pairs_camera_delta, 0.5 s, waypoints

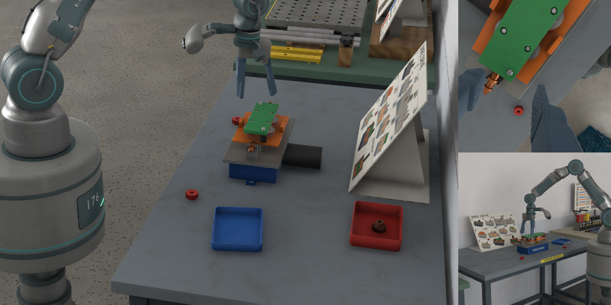R 37 -158 1999, -6 88 47, -99 0 -14, 68. Base. Camera 941, 2 -89 -46

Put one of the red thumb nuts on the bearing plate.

position x=-26 y=+39 z=+163 rotation rx=+0.8 ry=-26.1 rz=-16.7 grip=-28 | base forward=+0 left=+0 turn_left=+0.0
